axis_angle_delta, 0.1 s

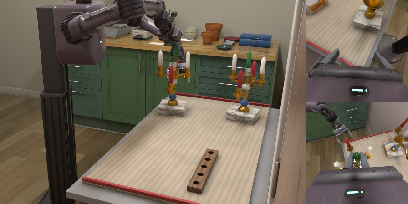R 486 118 375, 32 63 -71, 89 -45 0, 20. L 503 381 107, 10 -68 -72, -99 -14 0, 110. Base. Camera 536 -1679 729, -8 94 -34, 100 9 1

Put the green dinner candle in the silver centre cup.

right position: -0.7 2.0 -0.1; rotation: 0.88 -0.46 -0.08 0.2; gripper: 1.2
left position: 0.0 0.0 0.0
base: 0.0 0.0 0.0
